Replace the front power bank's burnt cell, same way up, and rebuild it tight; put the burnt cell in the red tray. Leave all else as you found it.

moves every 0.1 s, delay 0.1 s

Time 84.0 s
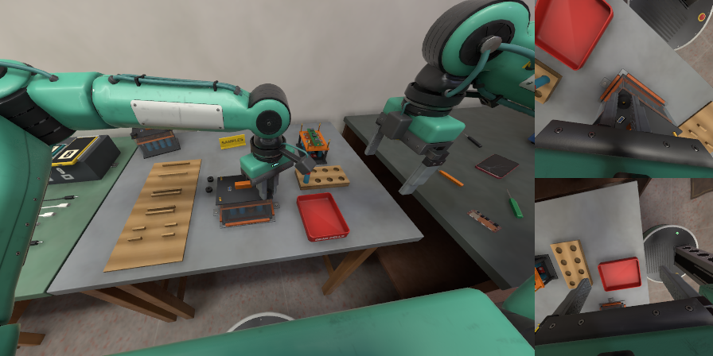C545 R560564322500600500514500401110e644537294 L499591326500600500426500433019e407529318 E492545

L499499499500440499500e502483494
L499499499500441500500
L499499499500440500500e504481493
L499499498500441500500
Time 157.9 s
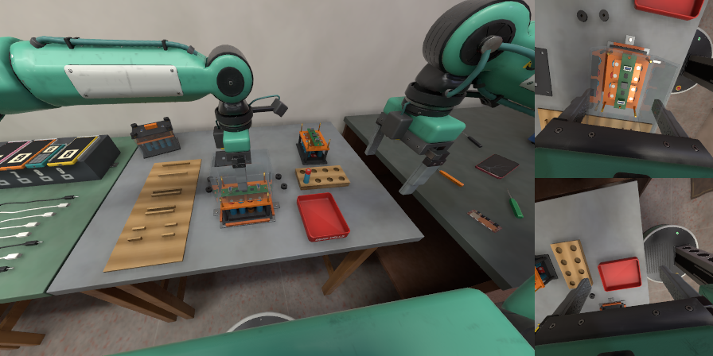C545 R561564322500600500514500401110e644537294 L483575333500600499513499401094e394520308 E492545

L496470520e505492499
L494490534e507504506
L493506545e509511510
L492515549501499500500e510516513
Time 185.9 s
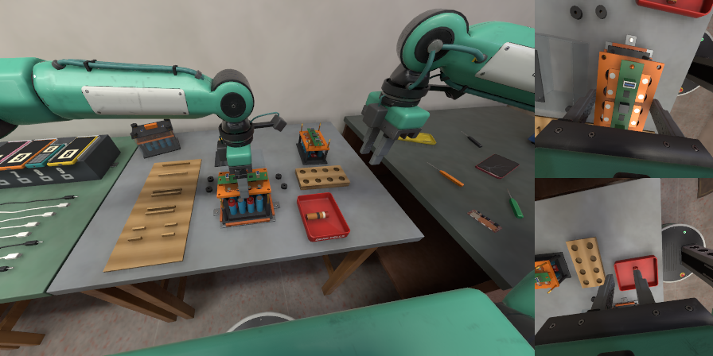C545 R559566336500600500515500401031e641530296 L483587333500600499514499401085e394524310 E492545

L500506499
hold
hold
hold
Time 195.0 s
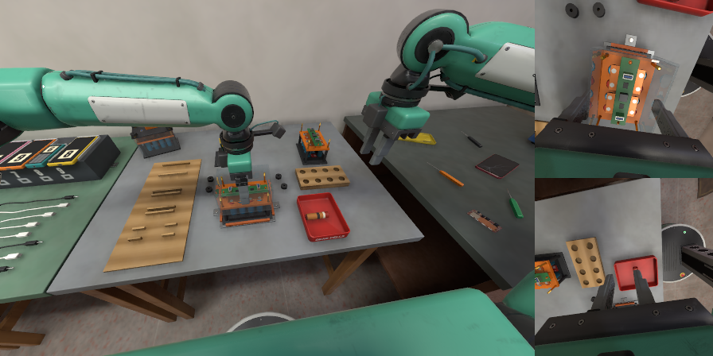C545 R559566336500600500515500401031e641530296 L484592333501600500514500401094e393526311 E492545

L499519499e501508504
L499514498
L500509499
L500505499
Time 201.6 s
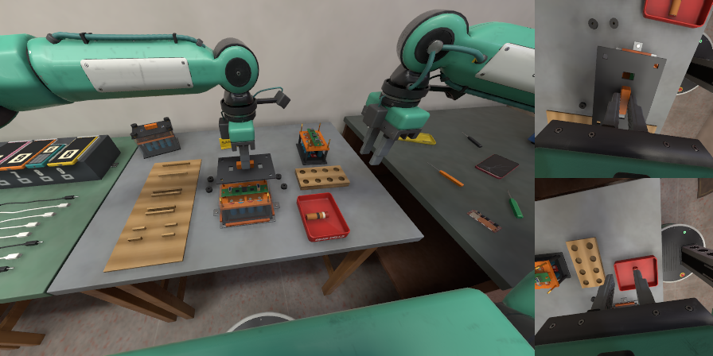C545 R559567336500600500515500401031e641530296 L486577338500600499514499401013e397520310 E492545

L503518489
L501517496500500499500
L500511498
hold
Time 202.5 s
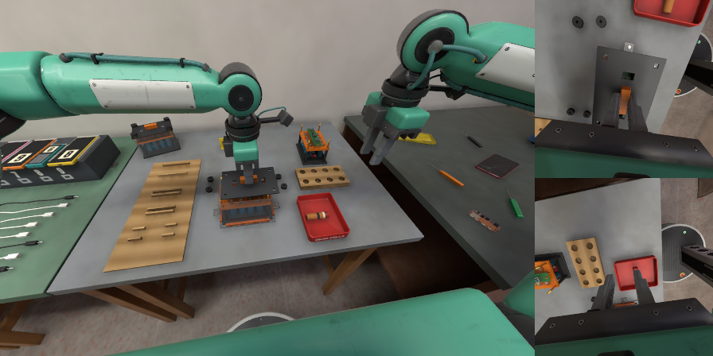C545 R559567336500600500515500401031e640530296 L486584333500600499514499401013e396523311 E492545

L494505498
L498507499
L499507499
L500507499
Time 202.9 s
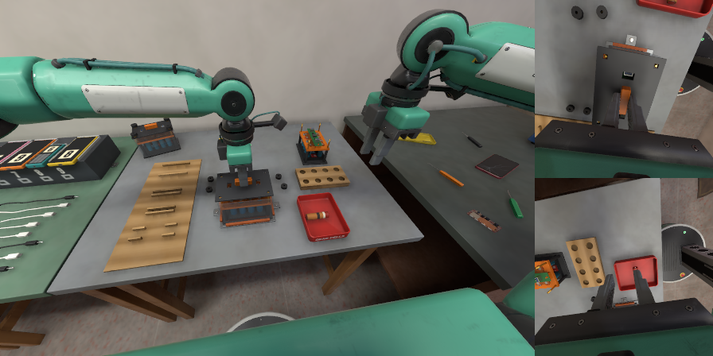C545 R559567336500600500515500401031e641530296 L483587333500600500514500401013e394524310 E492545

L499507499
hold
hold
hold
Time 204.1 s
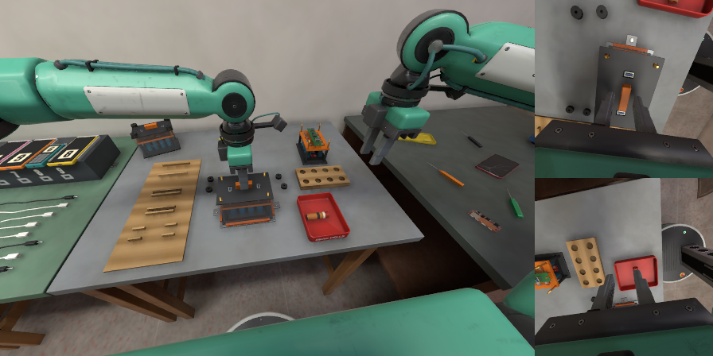C545 R559566336500600500515500401031e641530296 L484587333500600499514500401030e394524310 E492545

L517491523e521500510
L524496533e530503514
L529498538500500499504e536506516
L530499539e538507515
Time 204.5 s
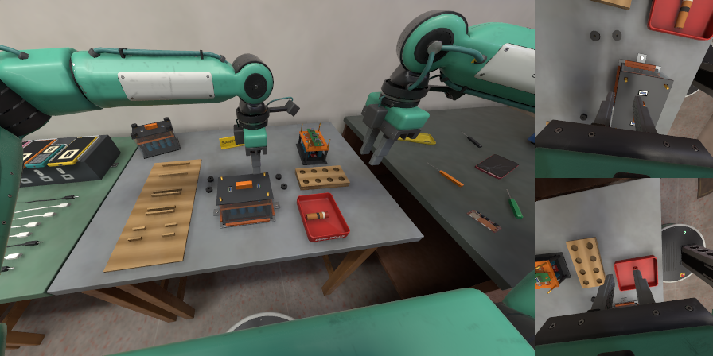C545 R559567336500600500515500401031e641530296 L493583346500600499514499401031e403523314 E492545

L528501538
L527506537
L523516531
L516530521
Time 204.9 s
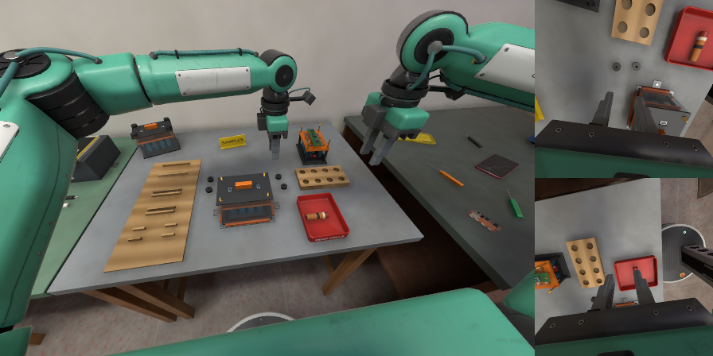C545 R559567336500600500515500401031e640530296 L505585362500600499514499401034e420527320 E492545

L508540511e513522508
L502545504501499500500e505522506
L500539500e502520505
L500529499
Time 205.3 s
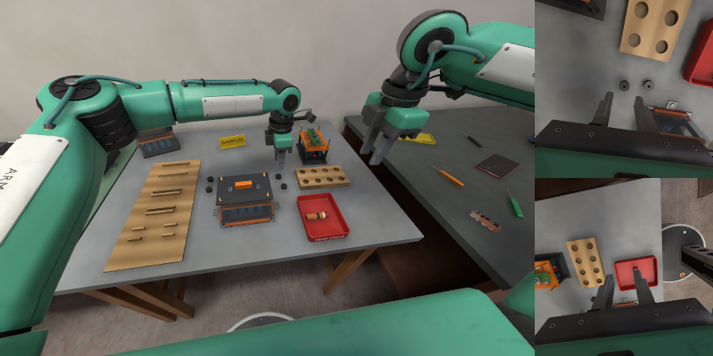C545 R559567336500600500515500401031e640530296 L508602367500600499515499401034e426535323 E492545

L500516499
L499506498
hold
hold
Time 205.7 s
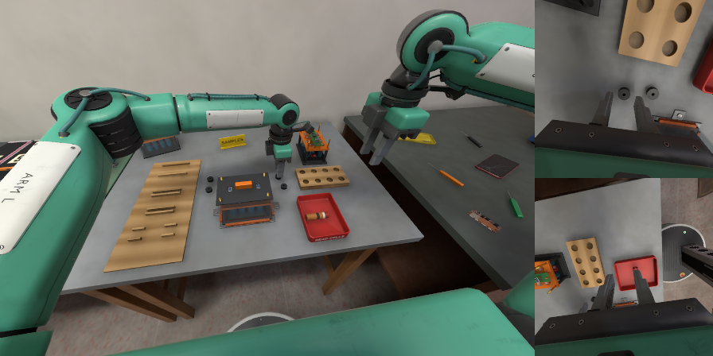C545 R559567336500600500515500401031e640530296 L509609367500600499515499401034e426540324 E492545

hold
hold
L500506499
L500513499
L499516499
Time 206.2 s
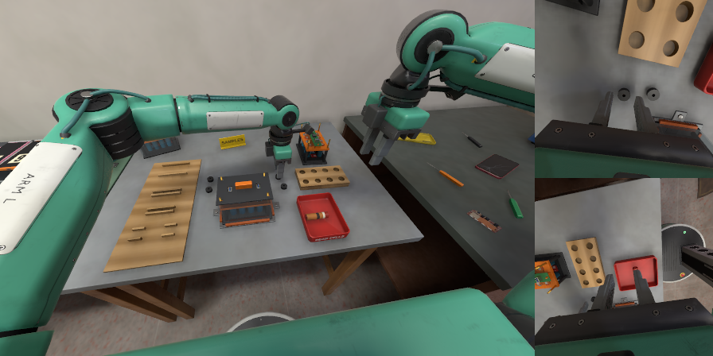C545 R559567336500600500515500401031e640530296 L509611367500600499515499401034e426540325 E492545

L499514499
L499508499
hold
hold
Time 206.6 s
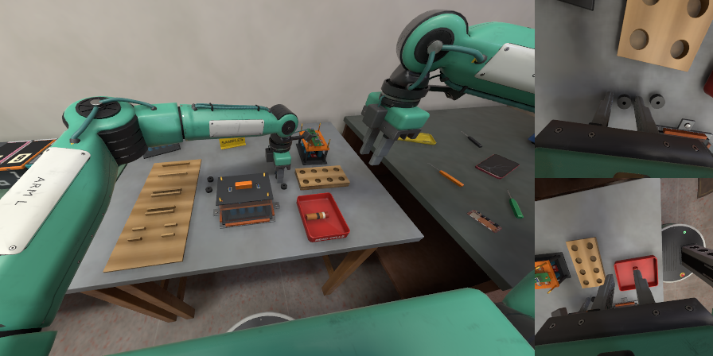C545 R559567336500600500515500401031e640530296 L509616367500600499515499401034e426544325 E492545

L499499499500500500466
hold
hold
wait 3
L500494499500492499500e501495499
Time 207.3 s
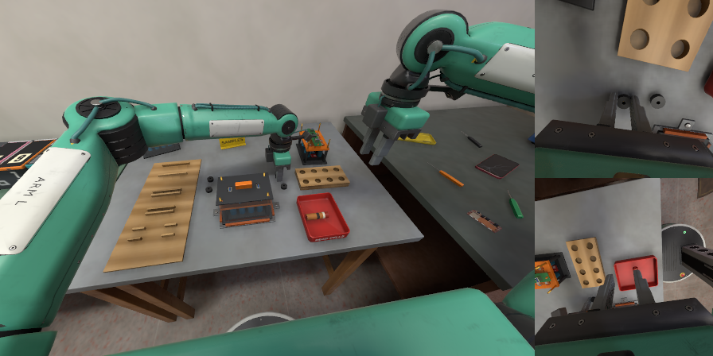C545 R559567336500600500515500401031e640530296 L509616367500600499515499401020e427544325 E492545

L500488499500483499500
L499479499500471500500
L499472498500461500500e503482497
L499468498500454500500e503477495
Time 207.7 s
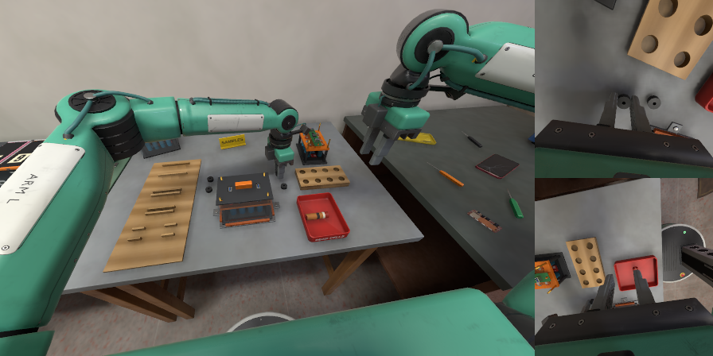C545 R559567336500600500514500401031e640530296 L509611367501600499539499408020e426540325 E492545

L499467498500452500500e503477494
L498467498499450500500e505477494
L497468496499450500500e503477493
L495473491500451500500e498476491
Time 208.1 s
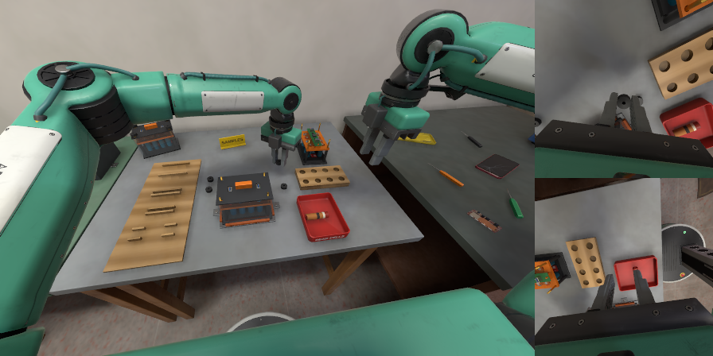C545 R559567336500600500514500401031e640530296 L508597367500600499590499456020e427529322 E492545

L492477485500450500500e493475489
L489482480500451500500e489476488
L486485475500451500500e486475486
L485487473500450500500e485473484
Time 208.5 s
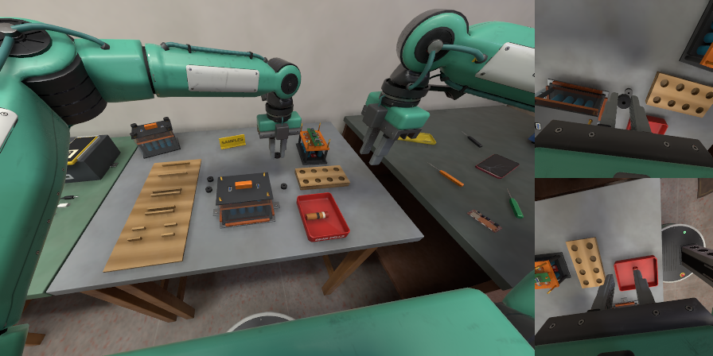C545 R559566336500600500515500401031e640530296 L506588362500600499598500519019e424518317 E492545

L485488472500451499500e487473483
L486488473500453499500e489473481
L487489476499457500500e492475482
L490491482499467500500
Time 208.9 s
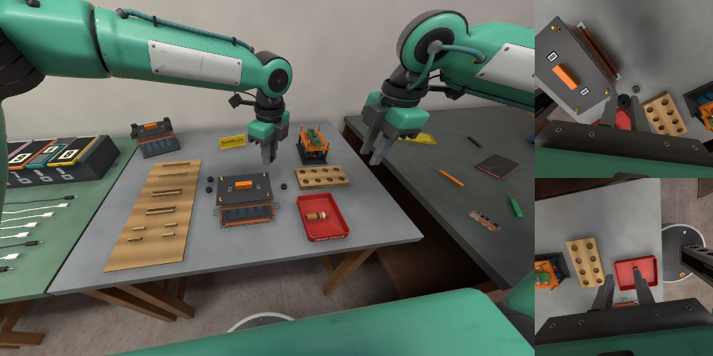C545 R559567336500600500515500401031e641530296 L500582350501600500552499585019e418505309 E492545

L493494488500479500500
L496497493500490500500
L499499497500497500500
L500500499500499500500
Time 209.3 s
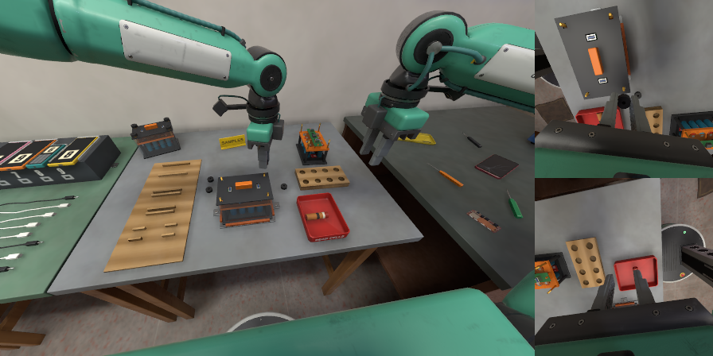C545 R559567336500600500515500401031e641530296 L497580344500600500520500598019e416499304 E492545

hold
L499499499
L499500499
L498505499
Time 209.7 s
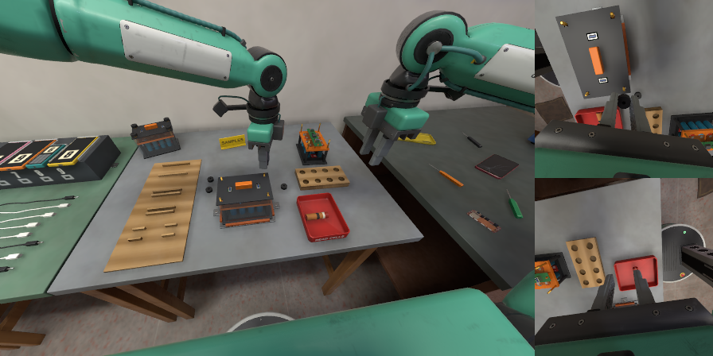C545 R559567336500600500514500401031e640530296 L497580344500600500519500598019e416499304 E492545

L498511499
L498514499
L499513499
L499511499
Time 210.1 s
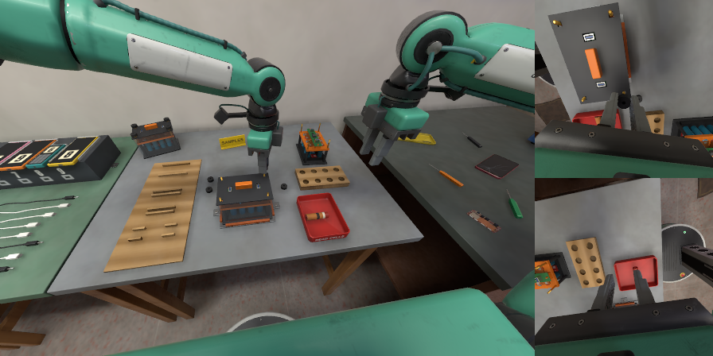C545 R559567336500600500515500401031e641530296 L496585344500600500519500598019e416501305 E492545

L499508499
L499507498
L499506499500504500500
L499504499500525500500e498511506
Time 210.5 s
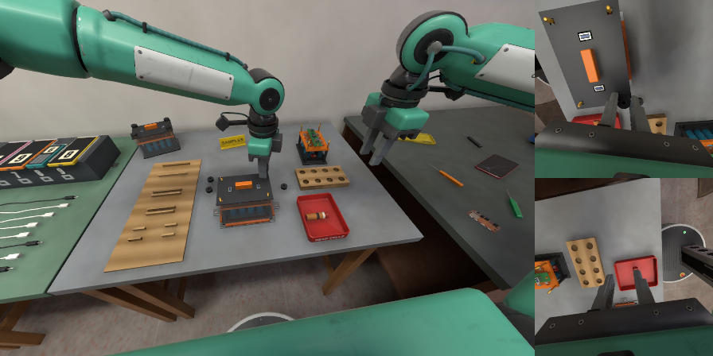C545 R559567336500600500515500401031e640530296 L496589344500600500520500598019e416503307 E492545

L499500499500547500500e493517509
L499500499501557500500
L499500499500560500500e490523512
L499500499500561500500
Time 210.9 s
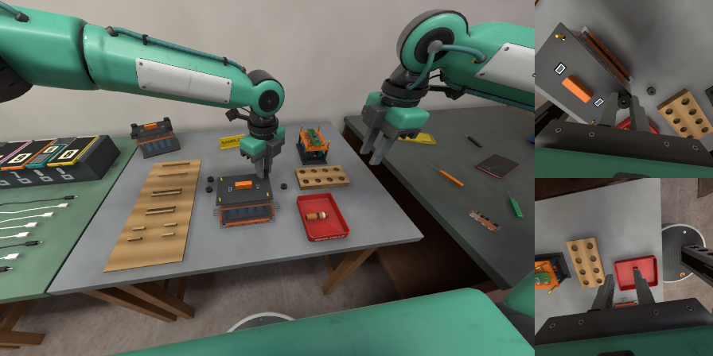C545 R559567336500600500515500401031e640530296 L496590344500600500577500563019e413508310 E492545

L499500499500560500500e493522510
L499500500500560500500
L499500499500559500500e495520508
L499500499500560500500
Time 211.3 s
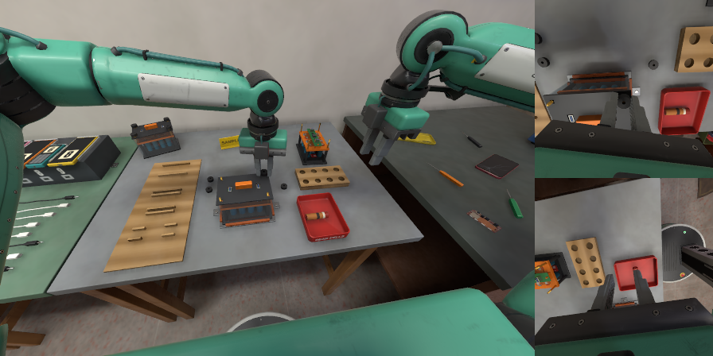C545 R559567336500600500515500401031e641530296 L496590344500600499598500479019e410518314 E492545

L499500499500561500500e497518507
L499500499500560500500
L499500499501560500500e498517506
L499500499501560500500
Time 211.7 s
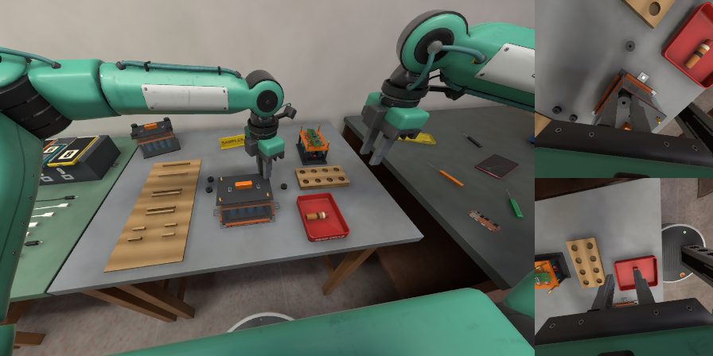C545 R559567336500600500515500401031e641530296 L497590344500600499544499410019e408525317 E492545

L499500499500559500500e499515505
L499500499500559500500
L499500499501560500500e499514504
L499500499501560500500
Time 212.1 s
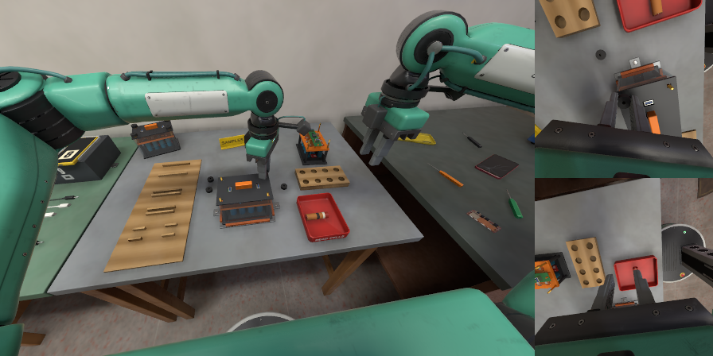C545 R559567336500600500515500401031e641530296 L497590344500600499458499409019e407532319 E492545

L499500499501560500500e499513503
L499500499500559500500
L499500499500559500500e500512503
L499500499501560500500
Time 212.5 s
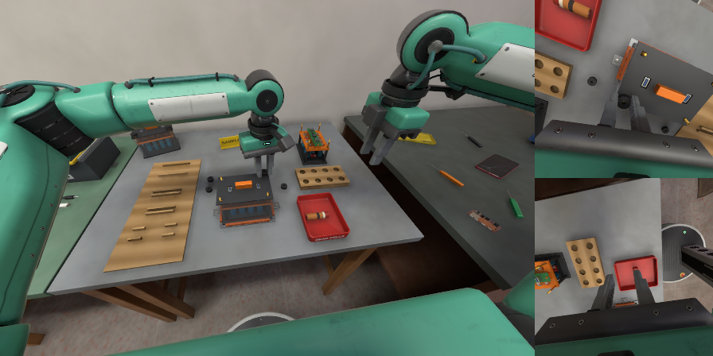C545 R559567336500600500515500401031e641530296 L497590344500600499403499477019e407537320 E492545

L499500499501560500500e499510502
L499500499500559500500
L499500499500555500500
L499500499500535500500
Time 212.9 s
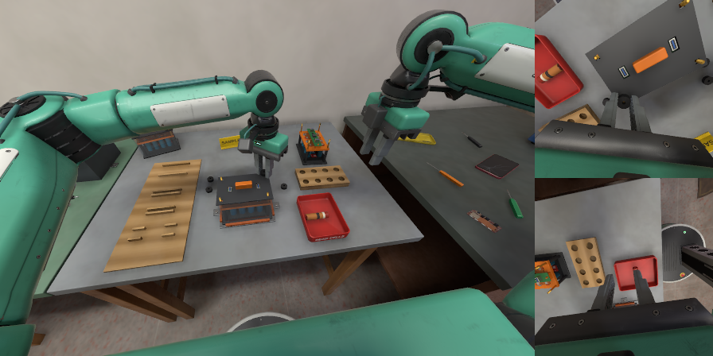C545 R559567336500600500515500401031e641530296 L496590344500600499421500561019e407541321 E492545

L499500499500513500500
hold
hold
L499500499500500500510
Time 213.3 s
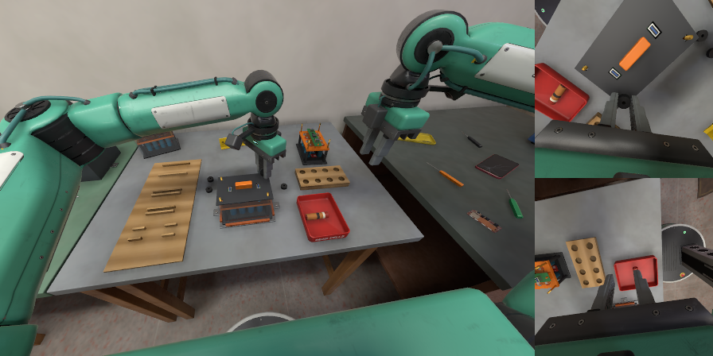C545 R559567336500600500515500401031e641530296 L496590344500600499435500576019e407543321 E492545

hold
hold
hold
L499499499500496500500e499496499
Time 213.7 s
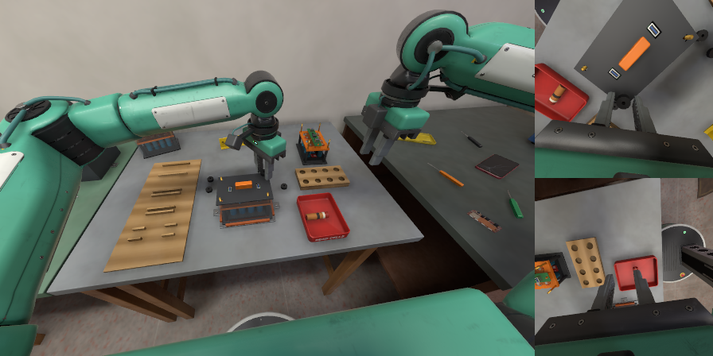C545 R559567336500600500514500401031e641530296 L496590344500600499435500576029e407543321 E492545

L499499499500475499500e501493499
L499498499501452500500
L499498499500442500500
L500499499500441499500e501490498
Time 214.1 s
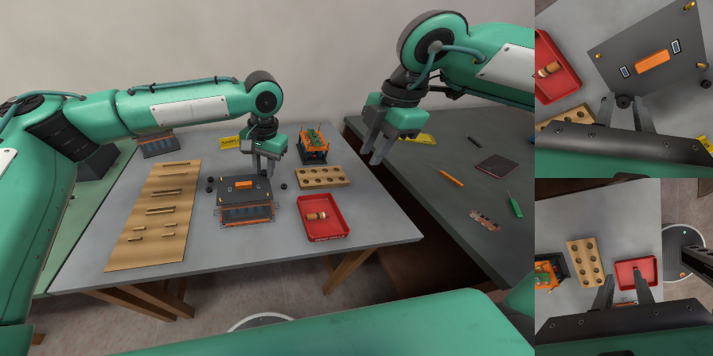C545 R559567336500600500515500401031e641530296 L496590344500600500407500538029e407541321 E492545

L500500499500441500500
L499499499500440500500
L499499499500440500500e501490498
L499499499500441500500
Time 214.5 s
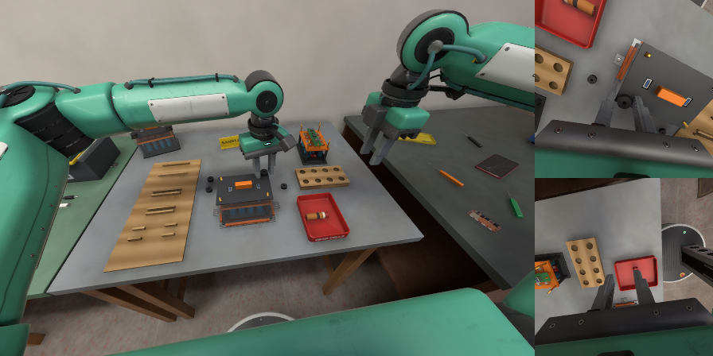C545 R559567336500600500515500401031e640530296 L497590344500600499413500451029e407537320 E492545

L500499499500441500500e501488497
L499499498500440499500
L499498499500440500500e501486496
L499499499500441500500
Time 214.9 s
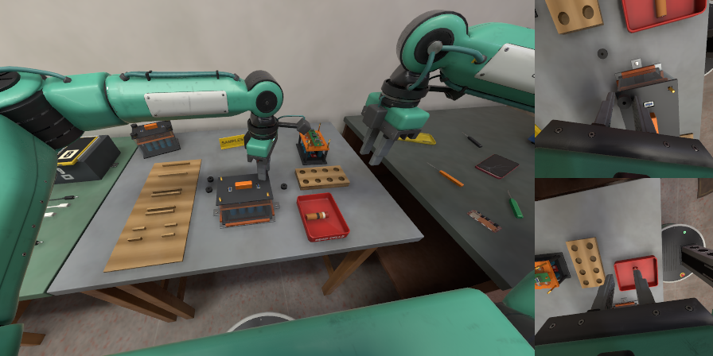C545 R559567336500600500515500401031e640530296 L497590344500600500473500404029e407532318 E492545

L500499499500440500500e503486496
L499500498500441499500
L499498499500440499500e503483494
L499499499500441500500
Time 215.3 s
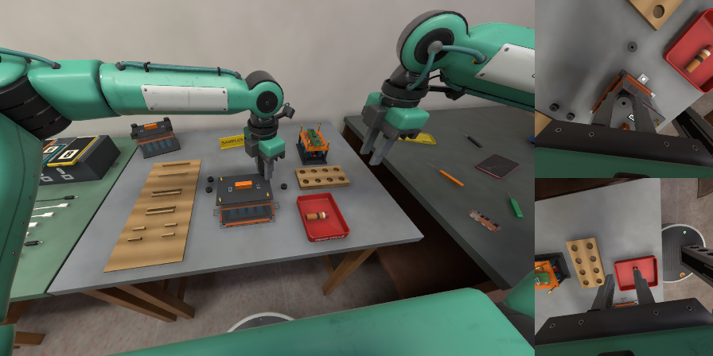C545 R559567336500600500515500401031e640530296 L496590344500600500567499426029e408525316 E492545

L499499499500441500500e506484495
L499499498500440499500
L499498499500441499500e506483493
L499499499499441500500
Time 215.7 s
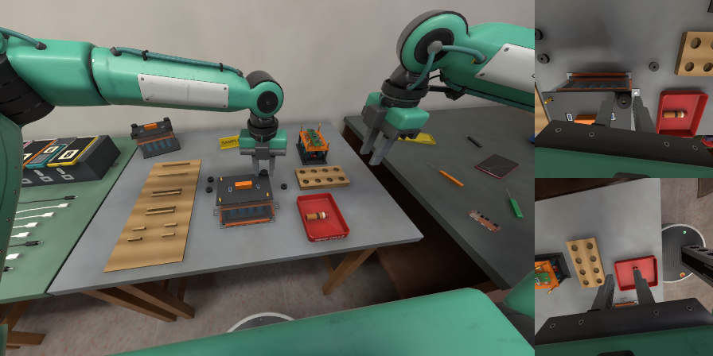C545 R559567336500600500515500401031e640530296 L496590344500600500600500506029e410517314 E492545

L500499499500440500500e510481492
L500499498500440500500
L499499498500440500500e511480491
L499499499500445499471
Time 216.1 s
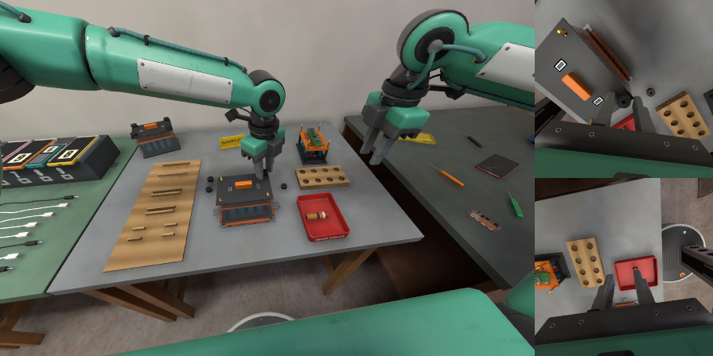C545 R559566336500600500515500401031e640530296 L497590344500600499558501582029e414509310 E492545

L499499499500465499500
L499500499500487500500
hold
L499500499500505500500
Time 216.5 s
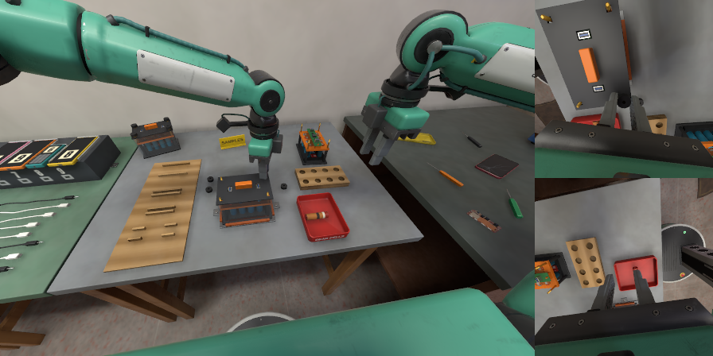C545 R559567336500600500515500401031e640530296 L497590344500600499518501598020e416504308 E492545

L499500499500526500500e496509505
L499500499501547500500
L499500499501557500500e490521511
L499500499500560500500
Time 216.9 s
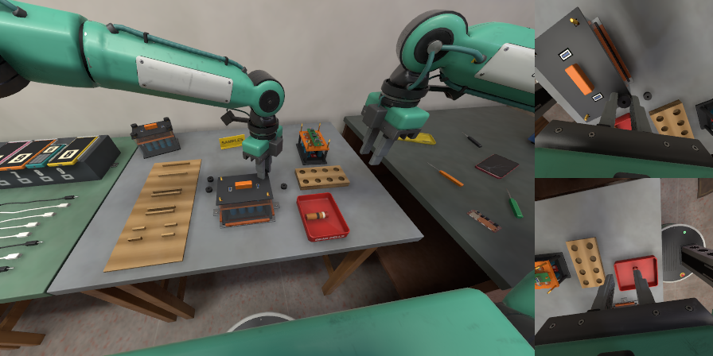C545 R559567336500600500515500401031e640530296 L496590344500600500561500579020e414507309 E492545

L499500499500560500500e492522510
L499500499500559500500
L499500499500559500500e494520508
L499500500500560500500
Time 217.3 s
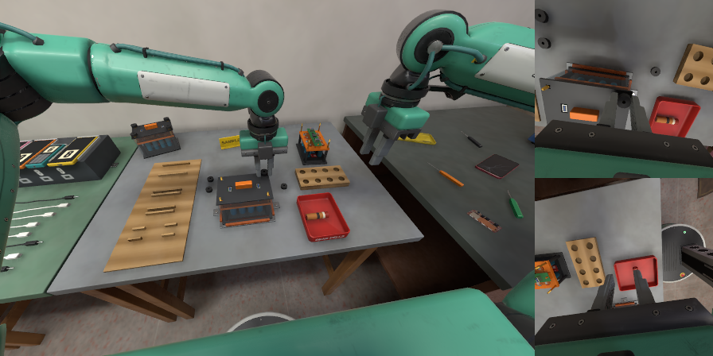C545 R559567336500600500515500401031e641530296 L496590344500600499600500501020e410516313 E492545

L499500500500560500500e496518507
L499500499501559500500
L500500499501560500500
L500500499500560500500e498517506
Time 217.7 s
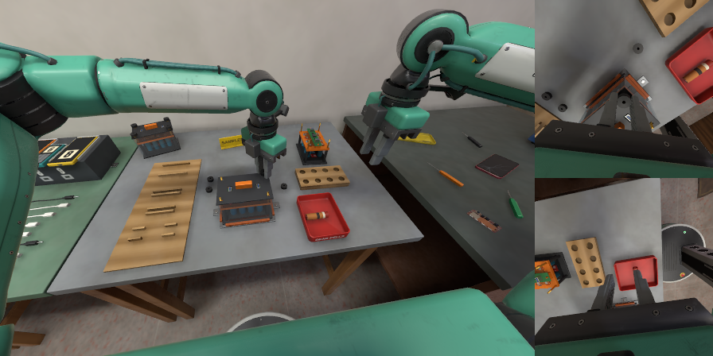C545 R559567336500600500515500401031e640530296 L496590344500600500563499422020e408523316 E492545

L500500499500559500500
L499499499500559500500e499515505
L499500499500560500500
L499500499501560500500e500514504
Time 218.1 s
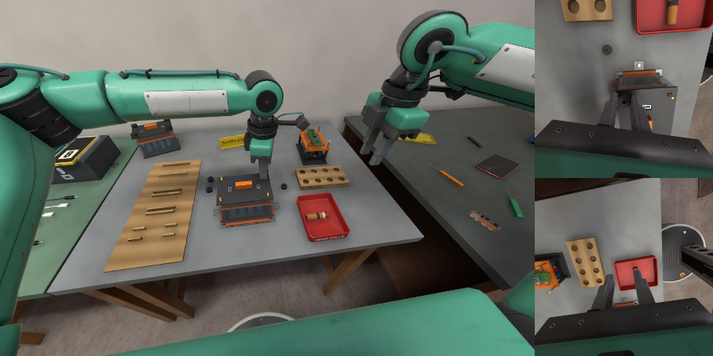C545 R559567336500600500515500401031e641530296 L496590344500600499478499402020e407530318 E492545

L499500499501559500500
L499500499500560500500e500512503
L499500498500560500500
L499500498500560500500
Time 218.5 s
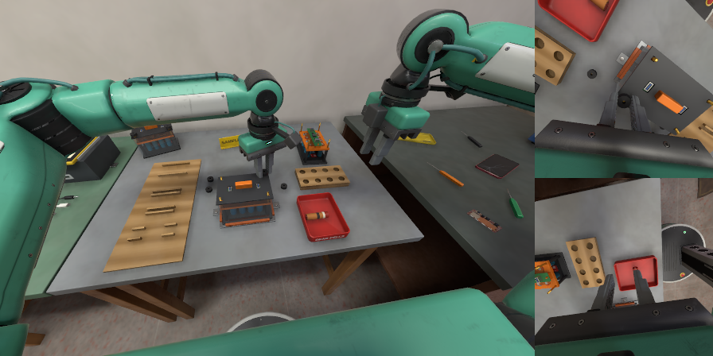C545 R559566336500600500514500401031e640530296 L496590344500600499416500446020e407536320 E492545

L499500498500559500500e501511503
L499500498500559500500
L499500498500559500500e500510502
L499500499500555500500
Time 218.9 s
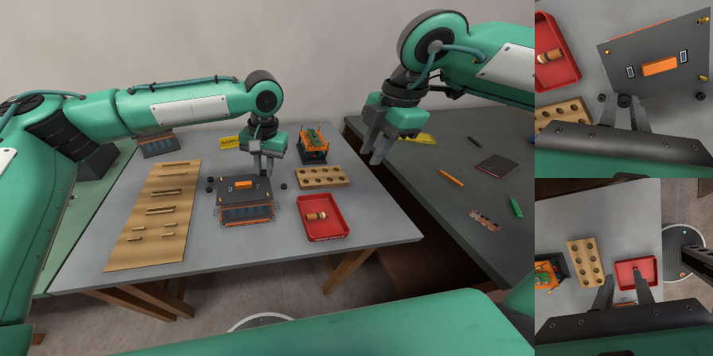C545 R559567336500600500515500401031e640530296 L497590344500600499410500543020e407541321 E492545

L498499499500535500500
hold
L498500499501502500500
hold
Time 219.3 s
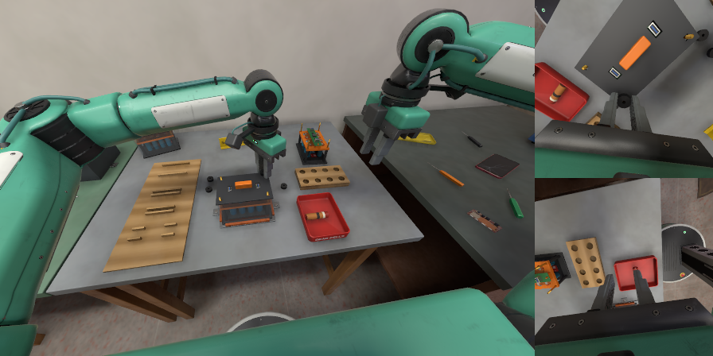C545 R559566336500600500515500401031e640530296 L496590344500600499435501576020e407543321 E492545

hold
L498499499500499500510
L498499499500499500509
hold
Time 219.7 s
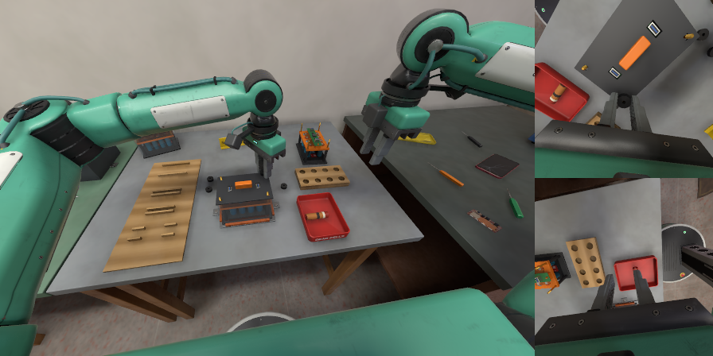C545 R559566336500600500515500401031e640530296 L496590344500600499435501576029e406543321 E492545

hold
L500500498500496500500
L500500498500475500500e502496500
L500499499500453500500
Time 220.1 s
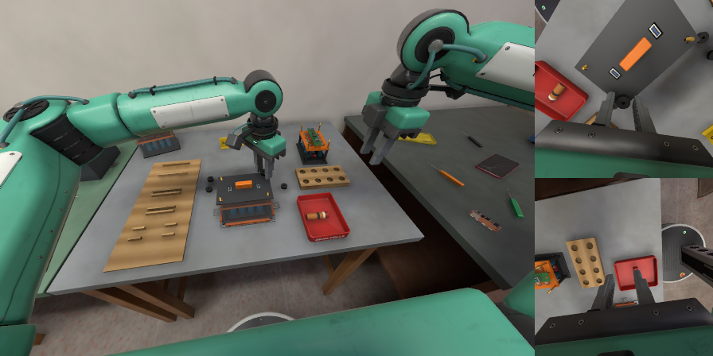C545 R559566336500600500515500401031e641530296 L496590344500600499433501575029e407543321 E492545

L499498499500442500500e500490498
L499499499500440500500
L499499499500441500500e501490498
L500499499500440500500
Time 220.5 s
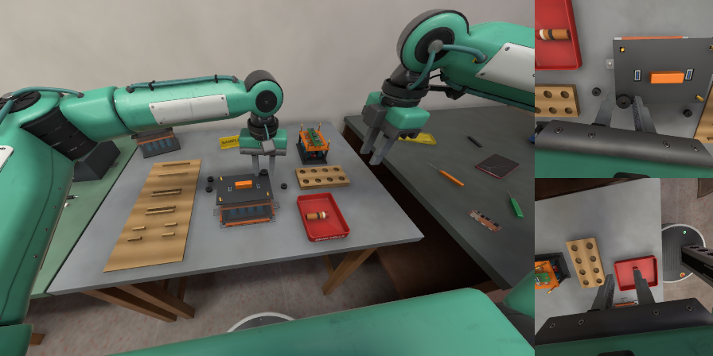C545 R559566336500600500514500401031e641530296 L497590344500600499400500494029e407539320 E492545

L500499499500441500500e501489498
L499499498500440499500
L499499499500440500500e500489497
L499499499500441500500
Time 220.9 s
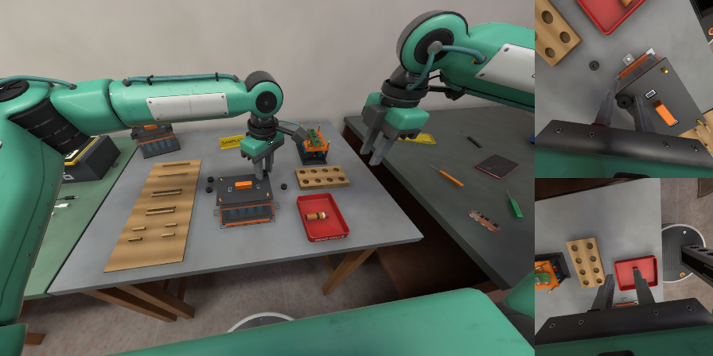C545 R559567336500600500515500401031e641530296 L496590344500600499442500418029e407535319 E492545

L499499499500440500500e502486496
L499499499500440499500
L499499499500440499500e503486496
L499499499500440500500
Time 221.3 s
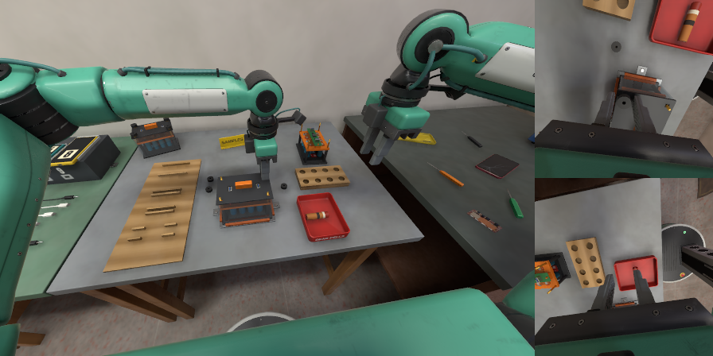C545 R559566336500600500515500401031e640530296 L496590344501600500527499404029e407529318 E492545

L500499498500440500500e505485496
L500499499500440500500
L499499499500440499500e505483494
L499499499500440499500
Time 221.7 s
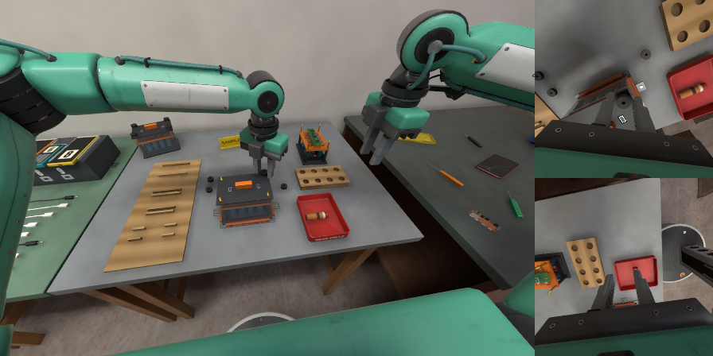C545 R559567336500600500515500401031e640530296 L497590345500600500593500462029e409522316 E492545

L499499498500441499500e506483494
L499499498500441499500
L499499499500440500500e509482493
L499499499499441500500
